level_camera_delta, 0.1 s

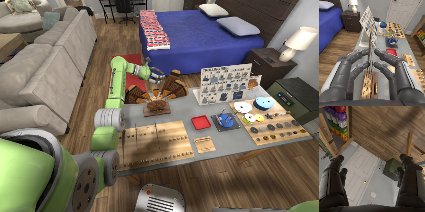R 773 526 -89, 64 77 -2, -50 44 75, 126, tips 18 -74 147, 18 74 147, -18 74 147, -18 -74 147. L 11 485 606, 86 47 21, 26 -5 -96, 9, tips 19 12 146, 18 -12 146, -18 -12 146, -18 12 146. Base. Head 12 52. Camera 803, 0 79 62, 100 0 0

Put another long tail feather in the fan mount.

R500500500500500500500t500500500i500500500m500500500r500500500 L496516482489488507501t500501500i500499500m500499501r500501500 B500500500 E500500
